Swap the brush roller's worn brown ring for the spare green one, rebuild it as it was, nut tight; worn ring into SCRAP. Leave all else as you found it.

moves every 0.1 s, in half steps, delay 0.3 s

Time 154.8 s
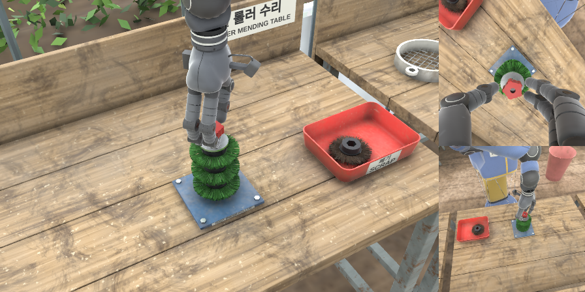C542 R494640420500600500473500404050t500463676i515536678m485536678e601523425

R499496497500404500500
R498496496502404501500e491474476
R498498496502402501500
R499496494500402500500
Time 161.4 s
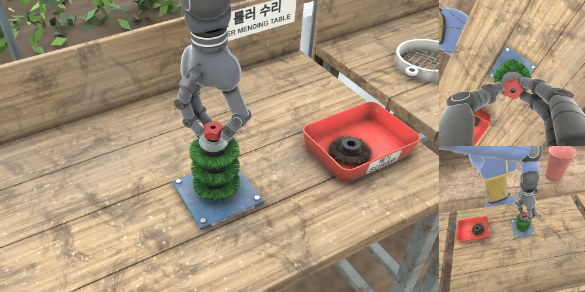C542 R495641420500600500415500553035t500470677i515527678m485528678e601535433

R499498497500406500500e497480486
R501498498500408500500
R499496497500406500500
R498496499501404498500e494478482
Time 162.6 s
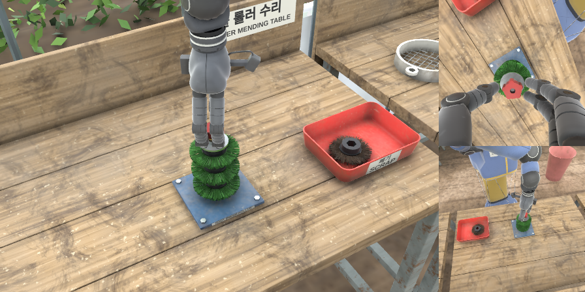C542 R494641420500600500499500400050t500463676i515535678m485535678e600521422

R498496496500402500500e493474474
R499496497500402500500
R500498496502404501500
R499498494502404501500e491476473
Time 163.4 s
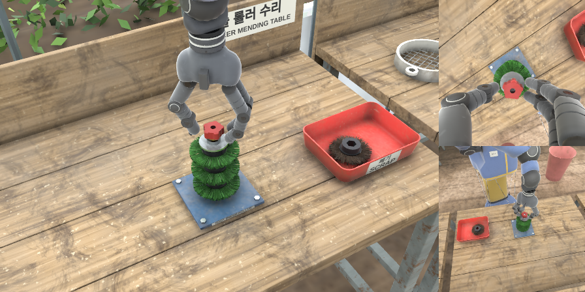C542 R494641420500600500600500492050t500463676i515535678m485535678e597508410

R500496496500400500500
R502498497500404500500
R501498498502422501500
R499498497502460501500
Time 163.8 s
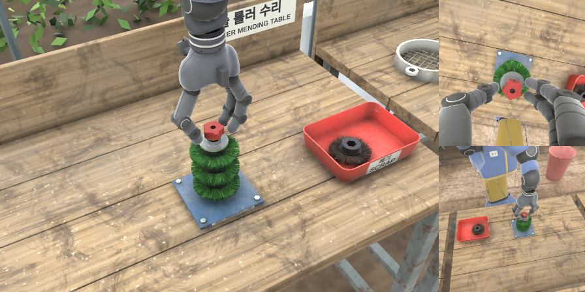C542 R494640419500600500576500565050t500463676i515535678m485535678e595502402

R499496497500490500500
hold
hold
Rt500506500i500494500m500493500e499512516
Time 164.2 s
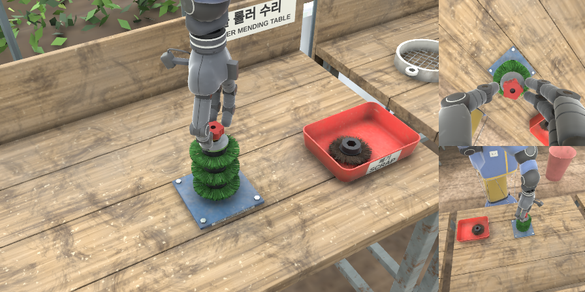C542 R494641419500600500531500595050t500463676i515535678m485535678e593498396

Rt500512500i500489500m500488500e502516523
R501498498t500512500i500489500m500488500e502518523
R499498497500504500500t500512500i500489500m500488500e501518524
R499498497501508498500t500505500i500490500m500495500e501520524
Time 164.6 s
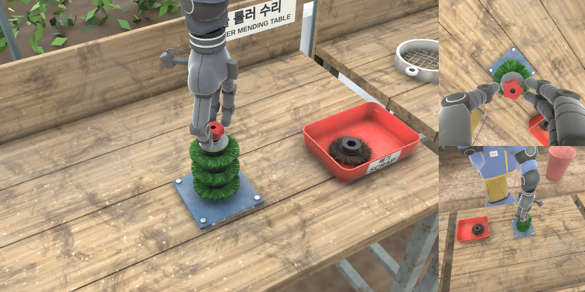C542 R494640419500600500531500595048t500464677i515534678m485534678e594499397

R499496497500516500500t500499500i500496500m500499500e505526534
R499498497500548500500t500504498i500499499m500497498e513546558
R499498497500582500500t500510496i500496498m500492497
R501498498500596500500t500515495i500492497m500489497
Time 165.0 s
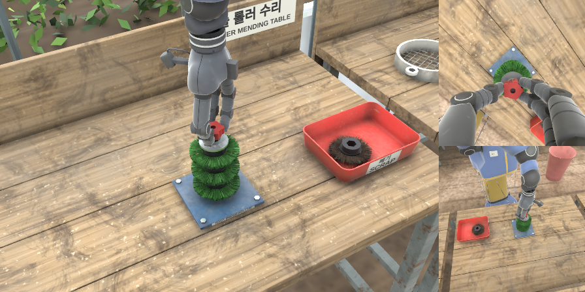C542 R494640419500600500533500595026t500475677i515523678m485523678e595502402

R499496497500598500500t500516495i500491497m500489497
R499496497500598500500t500517494i500490497m500489496
R501496498500598500500t500516494m500488496e500530526
R501496498500598500500
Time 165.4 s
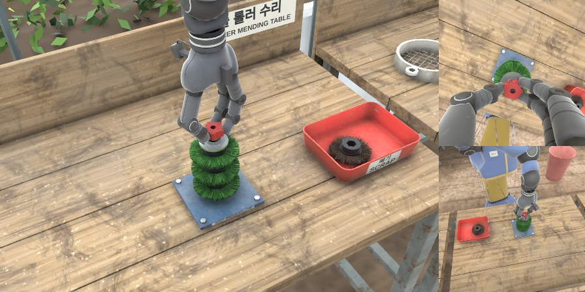C542 R494641420500600500577500564023t500476676i515521678m485521678e598510412

R501496498500596500500
R501496498500596500500
R501496498500598500500e500528523
R501496498500598500500
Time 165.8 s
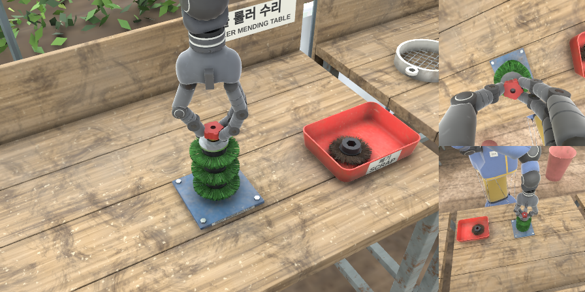C542 R494641420500600500600500504022t500477676i515521677m485521678e600517419

R501496498500598500500
R501496498500598500500e499528521
R502496497500598500500
R502496497500598500500
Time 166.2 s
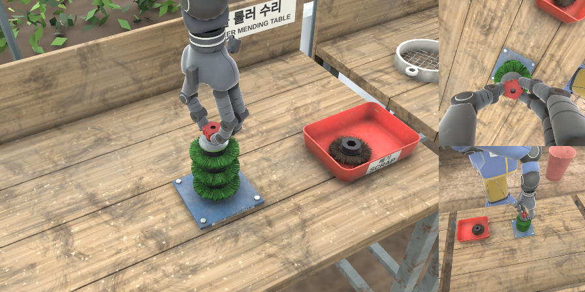C542 R494641420500600500569500428022t500477676i515521678m485521678e600523424

R502496497500596500500e499526516
R500496496500594500500
R500496496500594500500
R499496497500594500500e499524513
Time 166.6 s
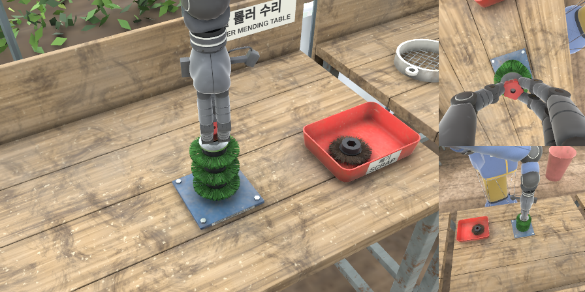C542 R494641420500600500501500400022t500477676i515521678m485521678e601529429

R499496497500594500500
R500496496500594500500
R499496497500594500500e497520512
R499496497500590500500
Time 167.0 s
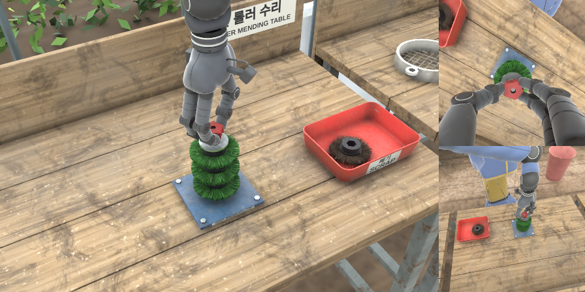C542 R495641420500600500435500424021t500477676i515521678m485521678e601534432

R499496497502588501500e499512506
R499496497500588500500e499490494
R499496497500590500500e499492494
R499496497500588500500
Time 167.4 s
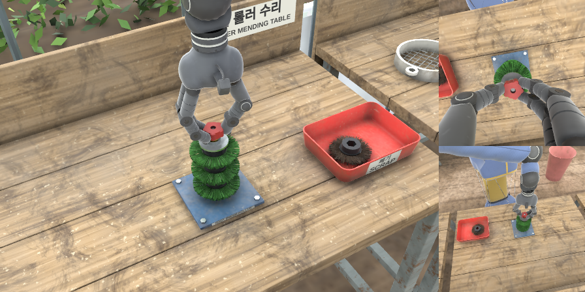C542 R495641420500600500401500485021t500477676i515521678m485521678e601538434

R501496498500558500500
R500496500
hold
hold
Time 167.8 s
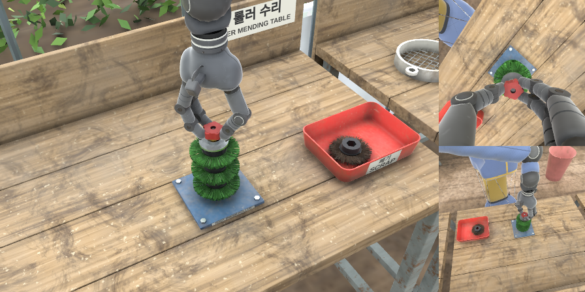C542 R495641419500600500414500551021t500477676i515521678m485521678e601538434

Rt500508497i500494498m500493498e499490494
Rt500501500i500499500m500499500e499480490
Rt500499500i500501500m500501500e500480488
R501496498500496500500t500498500i500503500m500503500
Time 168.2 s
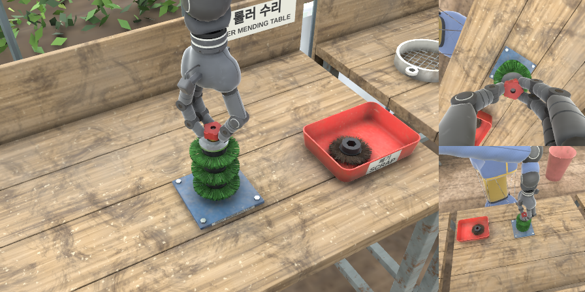C542 R494641419500600500419500558021t500477676i515521678m485521678e601539435

R501496498500492500500t500497500i500504500m500504500
R501498498502482501500t500493500i500508500m500508500
R499498497502452501500t500487500i500514500m500512500
R499498497501422498500i500511500
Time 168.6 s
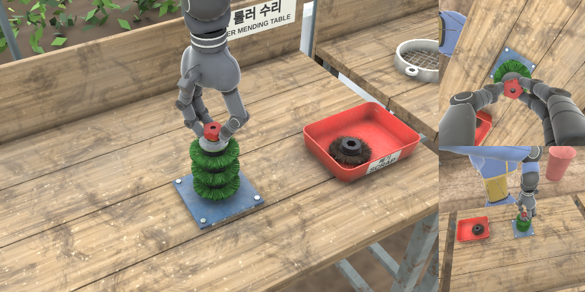C542 R494641419500600500418500558025t500475677i515523678m485523678e601535432

R499498497501410498500t500494500i500506500
R499498497500406500500e499484490
R501496498500406500500t500501500
R501496498501408498500
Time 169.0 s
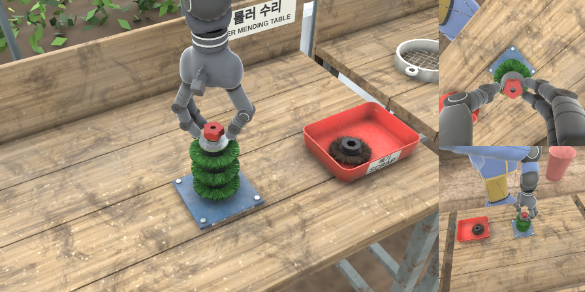C542 R495641420500600500403500526047t500464677i515534678m485533678e601534432

R500498500501406498500e495480485
R498498499500404500500
R499496497500404500500e499476483
R499498497500402500500
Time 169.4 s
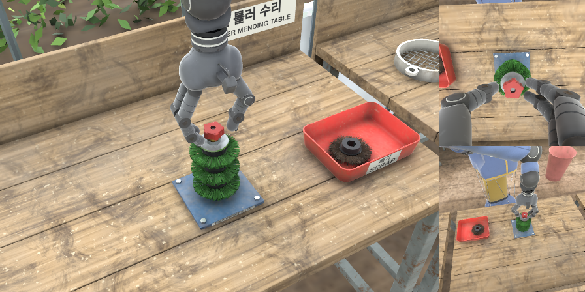C542 R495641420500600500410500456051t500463677i515536678m485536678e601530429

R498496496502402501500
R499496497502404501500e494476480
R499496497501402498500
R498496496501402498500
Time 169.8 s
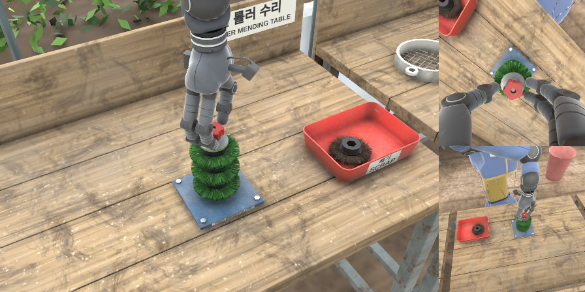C542 R494641420500600500464500407050t500463677i515536678m485536678e601524425

R498498496500404500500e492478479
R499498497500404500500
R499496497502402501500e493474474
R498496496500402500500
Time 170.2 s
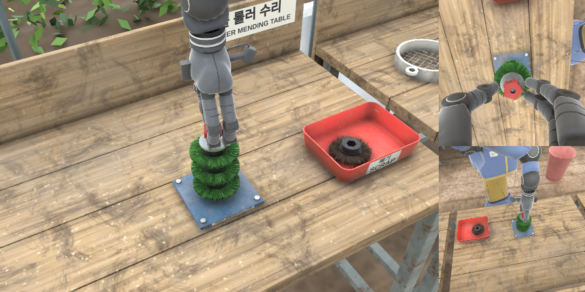C542 R494641420501600500537500407050t500463677i515536678m485536678e599518420

R499496494500402500500
R499498494500402500500e490476470
R500498496500402500500
R500498496500400500500
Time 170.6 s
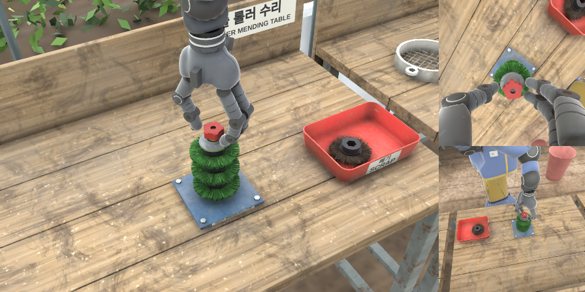C542 R494641420501600500591499458050t500463677i515536678m485536678e598511413

R500496496502398501500e488474467
R502498497502398501500
R500496496500400500500
R502498497500404500500
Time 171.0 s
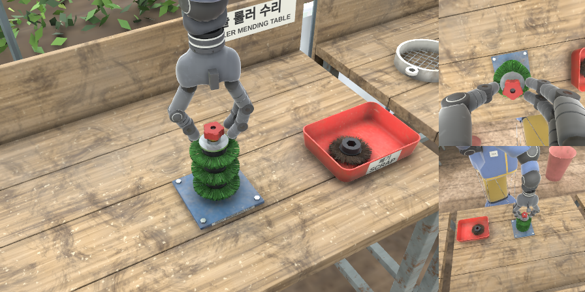C542 R494641420500600500595500532050t500463677i515536678m485536678e596505406

R499496497500424500500
R499496497500462500500
hold
hold
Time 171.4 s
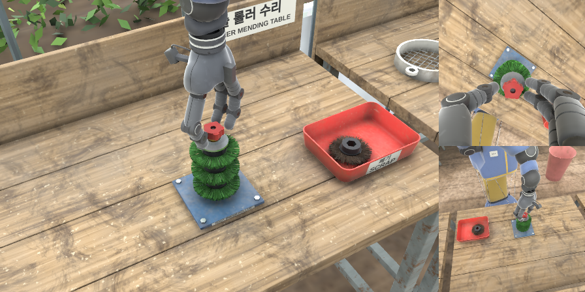C542 R494641420500600500546500589050t500463677i515536678m485536678e594499398

Rt500504500i500497500m500496500e499512516
R500498496500502500500t500512500i500488500m500488500e502516523
Rt500512500i500488500m500488500e502518523
R499498497500504500500t500513500i500488500m500487500e502518523
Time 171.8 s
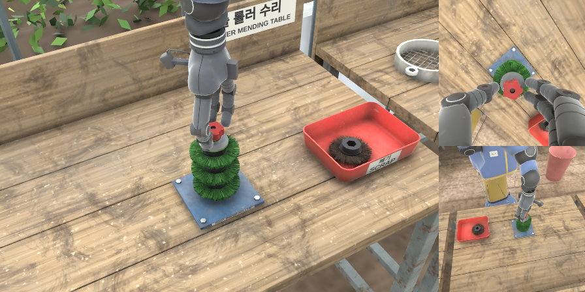C542 R494641420500600500530500595050t500463677i515536678m485536678e593498397

R499496497501508498500t500504500i500496500m500497500e501520524
R499496497503516499500t500505498i500497499m500497499e505526534
R498498499502548501500t500513494i500493497m500491496e512546557
R498498499499582502500t500520491i500487495m500485494
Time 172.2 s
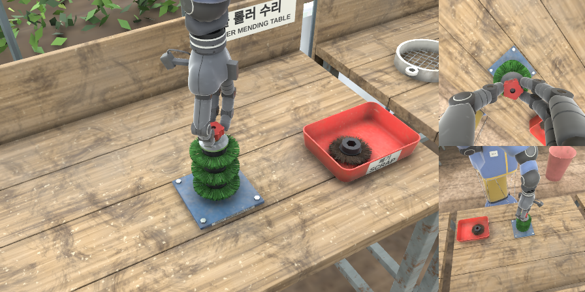C542 R494641419500600499532501595028t500474677i515525678m485524678e595501401

R500496500499596502500t500520491i500487495m500485494
R500496500500598500500t500521492i500487496m500484495
R498496499500598500500
R500494500500598500500e500530526
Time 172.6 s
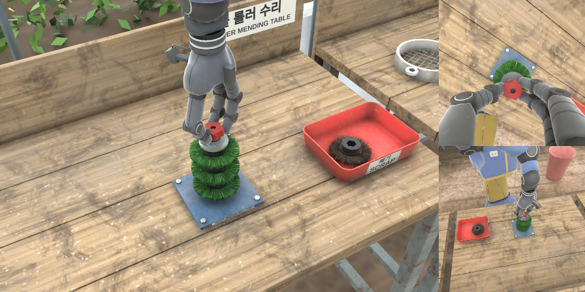C542 R494641419500600500563500578023t500477676i515521677m485522677e598509411

R500494500500598500500
R501496498500598500500
R501496498500598500500e500530526
R501496498500598500500
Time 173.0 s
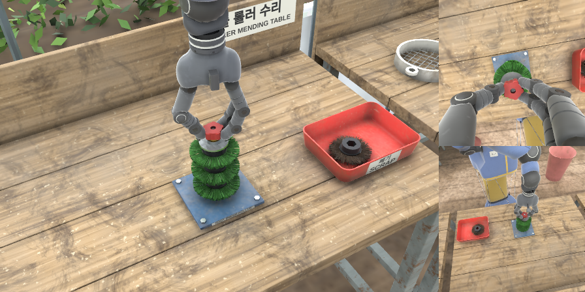C542 R494641420500600500599500514022t500477676i515520677m485522678e599515417

R501496498500598500500e501528522
R503496499500598500500
R501496498500598500500
R501496498502596501500e502526520
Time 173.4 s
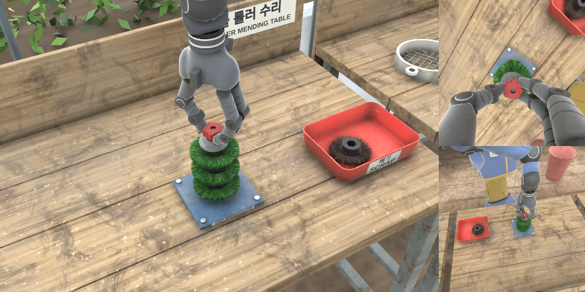C542 R494641420500600500581500442022t500477676i515521677m485522678e600522423

R502496497502596501500
R502496497500596500500e499526516
R502496497500596500500
R502496497500594500500
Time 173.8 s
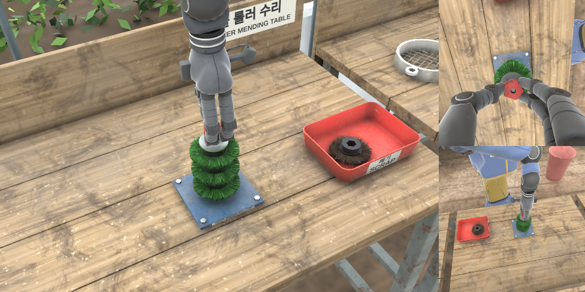C542 R494641420500600500520500402022t500478676i515521677m485522678e601528428

R500496496500594500500e498522515
R500496496500594500500
R500496496500594500500
R500494496500592500500e498522511
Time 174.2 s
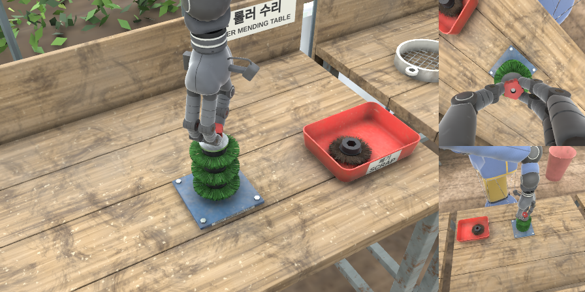C542 R494641420500600500449500414022t500478676i515521677m485522678e601533431

R499496497500590500500
R499496497500588500500e497510505
R499494497500588500500e498486492
R498496496500590500500
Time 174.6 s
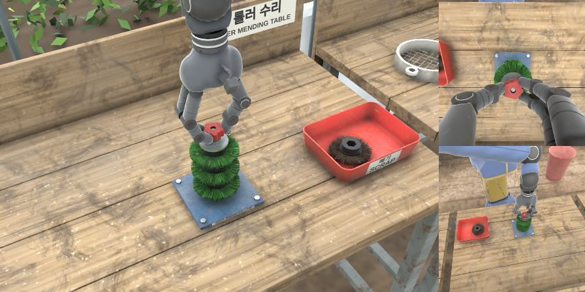C542 R495641420500600500405500468022t500478676i515521677m485522678e601538434

R499496497500588500500e497510505
R498494499500558500500
hold
R498494499502504501500
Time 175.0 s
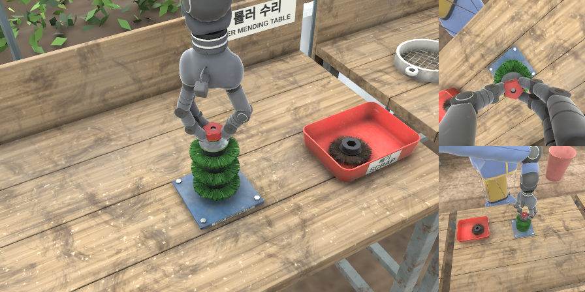C542 R495641420500600500404500527022t500478676i515521677m485522678e601538434

hold
hold
R498496499500498500500t500516493i500490496m500487495e498494496
Rt500506498i500496499m500495499e499486490
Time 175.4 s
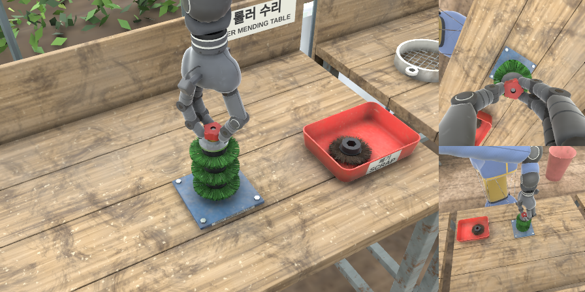C542 R495641419500600500419500559022t500477676i515521677m485522678e601539435

R498494499500498500500t500499500i500501500m500501500e497482489
R500494500500496500500t500498500i500502500m500502500e499484490
R501496498500492500500t500498500i500504500m500504500e498498499
R501496498500484500500t500497500i500505500m500505500e499512506
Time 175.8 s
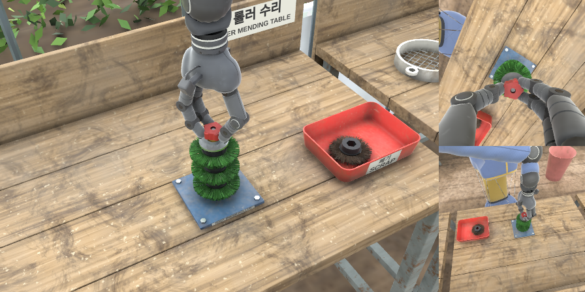C542 R495641419500600500419500558022t500477676i515521677m485522678e601537434

R501498498502452501500t500489500i500513500m500512500
R501498498503420499500t500489500
R499496497501406498500e497480486
R499496497501402498500t500497500m500503500
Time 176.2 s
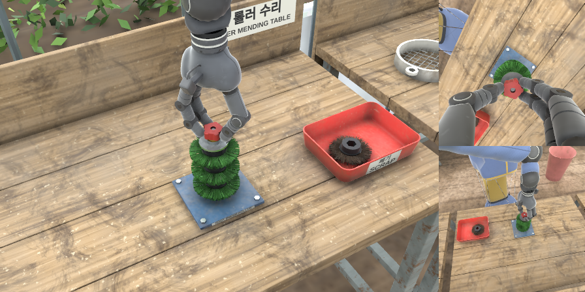C542 R495641420500600499415500553029t500473677i515524677m485525678e601536433

R499496497500402500500e498480487
R498498499500404500500i500500501
R500498500500404500500e497480486
R499498497500404500500
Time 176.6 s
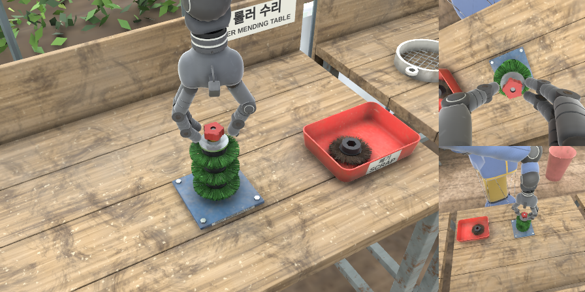C542 R495641420500600500401500488050t500463677i515535678m485535678e601532430

R499496497501404498500e494478482
R499498497503404499500
R498496496502404501500e496476481
R499498497500404500500
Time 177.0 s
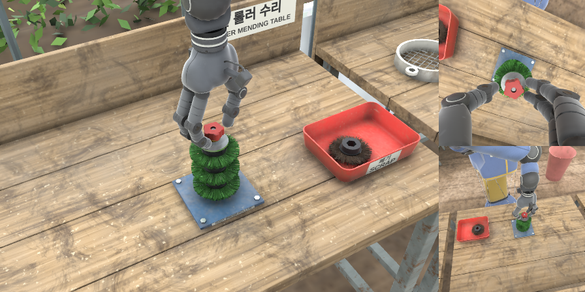C542 R494641420500600500435500424050t500463677i515536678m485535678e601526427

R499496497500406500500
R499496497500436500500e492486486
R499498497
R498496496502496501500
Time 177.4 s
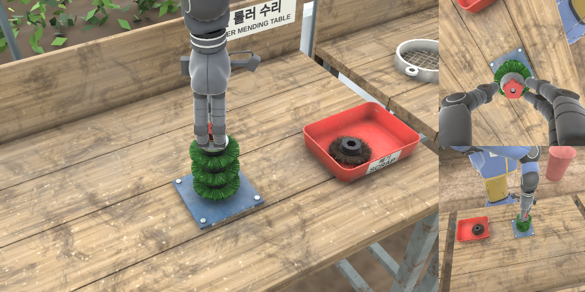C542 R494641420500600500503500400050t500463677i515535678m485535678e600521422

hold
Rt500503500i500497500m500497500
R501498498500502500500t500511500i500488500m500489500
Rt500513500i500487500m500488500
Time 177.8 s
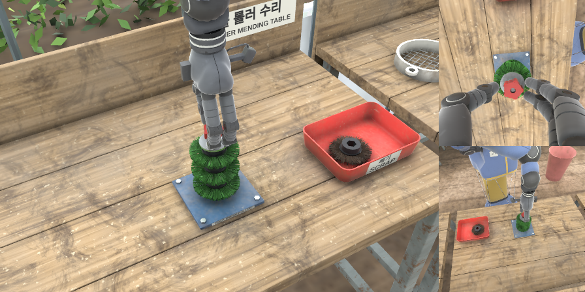C542 R494641420500600500532500405050t500463677i515535678m485535678e600518420

R499498497500502500500t500513500i500487500m500488500
Rt500505500i500496500m500496500
R500496496500506500500t500507497i500494498m500494498
R500496496500512500500t500515494i500488495m500489496
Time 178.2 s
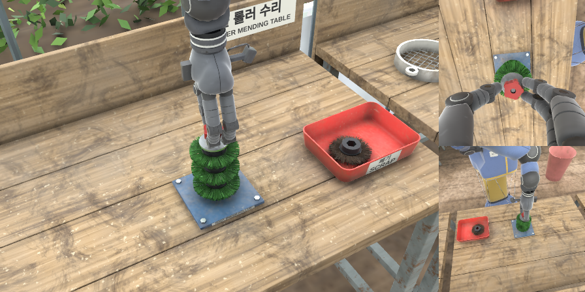C542 R494641421500600500531500405034t500471677i515527679m485528678e600518420

R501498498500540500500t500522491i500483494m500484494
R501496498500574500500t500521491i500485494e500524519
R502496497500592500500t500520492i500485495
R500496496500596500500t500515494i500488496m500487496e501530522
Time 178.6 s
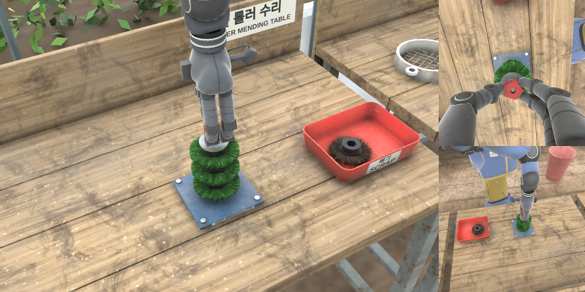C542 R494641420500600500528500404025t500475677i515522678m485524678e600519421

R500496496500598500500
R500496496500596500500e499528521
R500496496500596500500t500518493i500486495m500486495
R500496496500598500500t500520492i500485495m500484495e498526518
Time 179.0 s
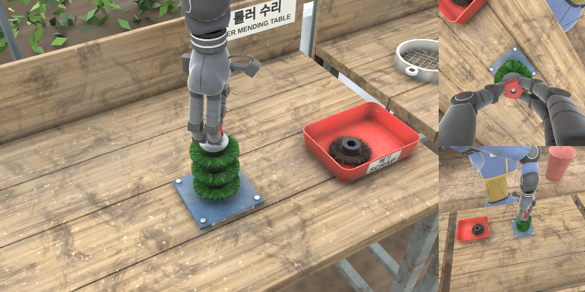C542 R494641420500600500464500407023t500477676i515522678m485523678e601524425

R499496497500598500500t500521491i500484494m500483494
R499496497500594500500
R499496497500564500500e498518511
R498496499500528500500
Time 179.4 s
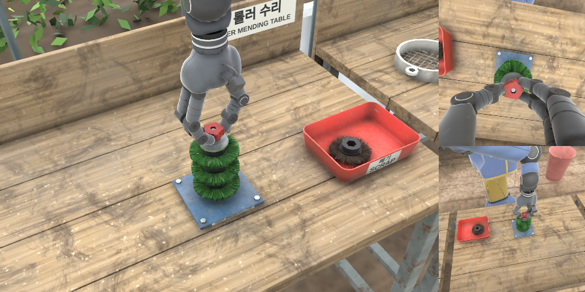C542 R495641420500600500411500455023t500477676i515521678m485523678e601529429

hold
hold
Rt500513495i500491497m500490497
R498494499t500502500i500498500m500498500e499492494
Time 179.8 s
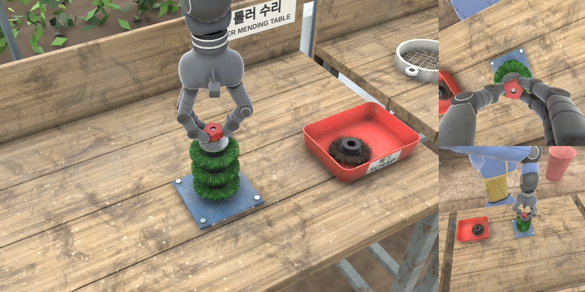C542 R495641420500600500400500499023t500477676i515521678m485523678e601533431

Rt500499500i500501500m500501500e499486490
Rt500498500i500503500m500503500
Rt500497499i500504499m500504499
Rt500495500i500508500m500506500
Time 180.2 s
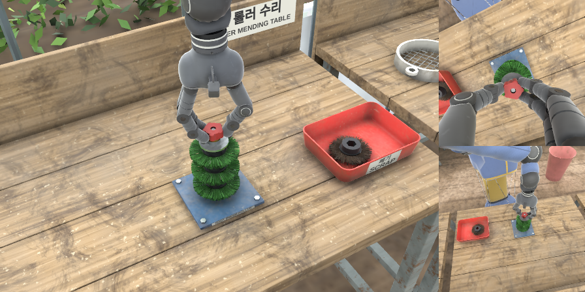C542 R495641420500600500400500499025t500475677i515521678m485524678e601532430

Rt500485499i500518500m500514500
Rt500478500i500524500m500520501
Rt500475500i500530499m500525500
Ri500519500
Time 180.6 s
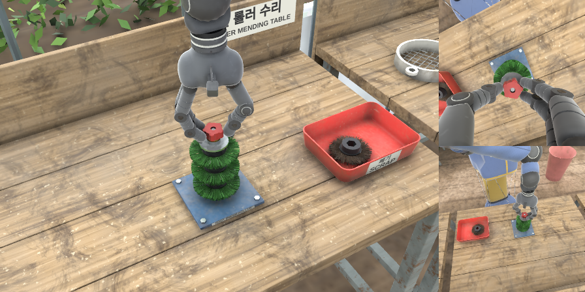C542 R494641420500600500400500501035t500470677i515527678m485529678e601530429

Ri500510500
hold
hold
Re498494496
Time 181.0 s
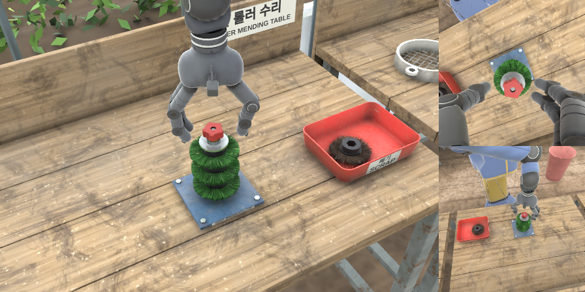C542 R495641420500600500400500501087t500445677i515555678m485553678e601530430

R499492497
R500476496e502484489
R500460496502498501500e508478486
R500442496502496504500e516474486
